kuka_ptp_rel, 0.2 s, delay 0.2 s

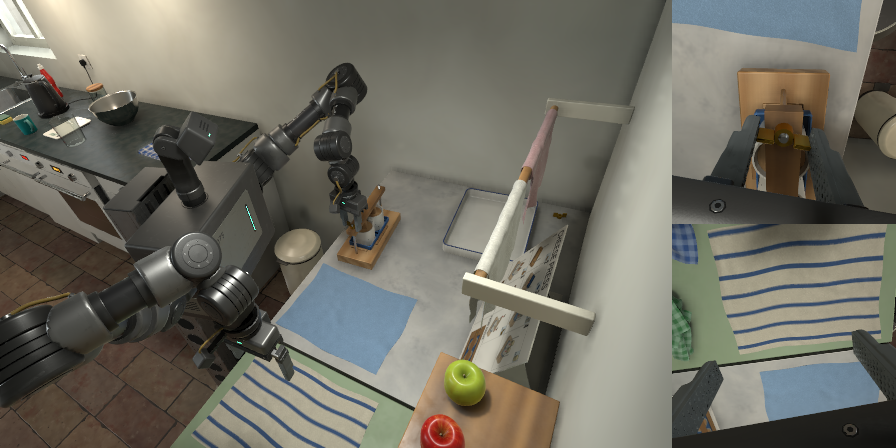R joints 160 46 -127 130 -76 45 84, 360 -332 331, 0 0 -100, -98 18 0, 110. L joints 125 38 -113 141 -69 17 -102, 369 244 169, -1 0 -100, -92 39 0, 41. Torso joints 670. Base. Camera 710 -655 1026, -30 69 -66, 95 28 -14

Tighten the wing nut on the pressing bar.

R: PTP_REL {A1 -0.04, A2 -0.06, A3 0.01, A4 -0.06, A5 0.01, A6 0.01, A7 -0.01}
L: PTP_REL {A1 -0.54, A2 0.05, A3 0.74, A4 -0.16, A5 -0.60, A6 0.10, A7 -14.89}
L: GRIP(35.0)
